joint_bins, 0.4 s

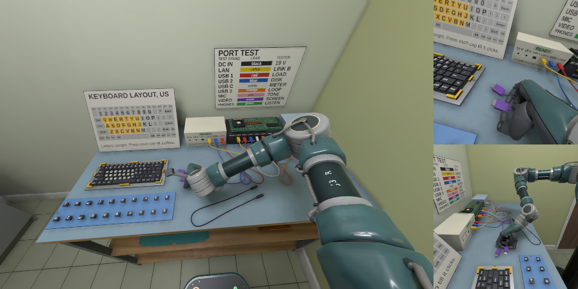R joints 88 18 -120 111 -155 61 -42, 488 104 -3, 5 41 -91, 99 -12 0, 8, tips 18 30 107, 18 63 108, 7 43 74, -10 40 66, -21 39 60. Torso joints 668. Base. Head -4 45. Camera 135 -8 571, 70 -5 -71, -7 -100 0

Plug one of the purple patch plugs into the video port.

130 128 129 130 130 129 127 0 129 140 121 130 117 121 128 127 126 128 128 126 128 128 126 128 128 128 128 128 128
